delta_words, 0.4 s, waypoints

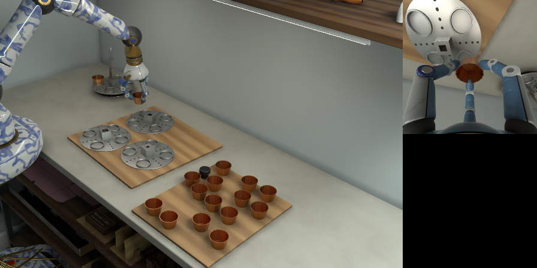R -209 821 1684, 6 99 14, -58 -8 81, 42, tips 0 -30 146, 25 14 145, -25 15 146. Base. Camera 917, 2 50 86, 100 -4 0

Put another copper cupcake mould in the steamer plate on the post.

R left 32 up 6 away 101 ccw 15 close 15t500508497i490495497m510493496 B500500500
